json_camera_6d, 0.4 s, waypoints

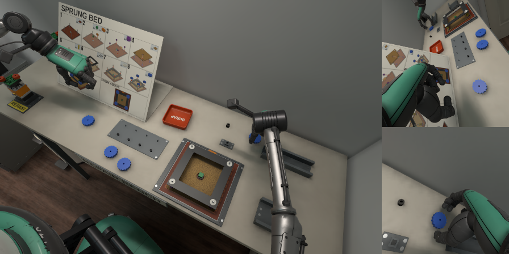R 220 22 675, -5 56 83, 59 -65 48, 54, tips 15 13 124, 23 82 126, 6 81 125, -10 41 66, -21 39 60. L -355 -130 666, -4 56 83, -98 -19 7, 14, tips 17 -26 107, 17 -68 107, 7 -43 74, -10 -41 66, -22 -39 59. Base. Camera 603, 4 -56 -83
{"right": {"position": [0.220, 0.022, 0.675], "rotation": [-0.807, -0.510, 0.299, 0.589, -0.652, 0.478], "gripper": 0.054, "thumb": [0.015, 0.013, 0.124], "index": [0.023, 0.082, 0.126], "middle": [0.006, 0.081, 0.125], "ring": [-0.010, 0.041, 0.066], "little": [-0.021, 0.039, 0.060]}, "left": {"position": [-0.355, -0.130, 0.666], "rotation": [-0.196, 0.810, -0.553, -0.980, -0.185, 0.075], "gripper": 0.014, "thumb": [0.017, -0.026, 0.107], "index": [0.017, -0.068, 0.107], "middle": [0.007, -0.043, 0.074], "ring": [-0.010, -0.041, 0.066], "little": [-0.022, -0.039, 0.059]}, "base": [0.000, 0.000, 0.000]}

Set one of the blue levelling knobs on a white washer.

{"right": {"position": [0.225, 0.021, 0.678], "rotation": [-0.806, -0.509, 0.302, 0.590, -0.655, 0.472], "gripper": 0.054, "thumb": [0.015, 0.012, 0.124], "index": [0.023, 0.081, 0.126], "middle": [0.006, 0.081, 0.125], "ring": [-0.010, 0.040, 0.066], "little": [-0.021, 0.039, 0.059]}, "left": {"position": [-0.356, -0.130, 0.665], "rotation": [-0.196, 0.810, -0.553, -0.980, -0.185, 0.075], "gripper": 0.015, "thumb": [0.017, -0.026, 0.107], "index": [0.017, -0.068, 0.107], "middle": [0.007, -0.043, 0.075], "ring": [-0.010, -0.041, 0.066], "little": [-0.021, -0.039, 0.059]}, "base": [0.000, 0.000, 0.000]}
